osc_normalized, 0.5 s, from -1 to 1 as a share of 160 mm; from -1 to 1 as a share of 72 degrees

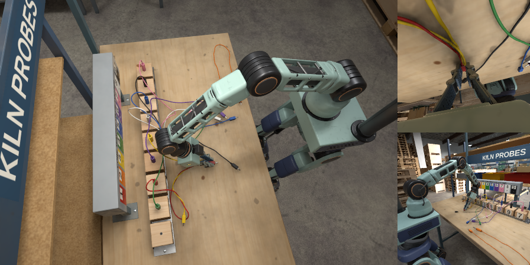R 479 107 24, -55 7 -83, -12 -99 0, 12. Base. Camera 615 405 1008, -11 -40 -91, -98 17 4

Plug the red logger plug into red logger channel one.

[-0.278, 0.003, 0.245, -0.004, 0.001, 0.225, 1.00, 0.000, 0.000, 0.000]
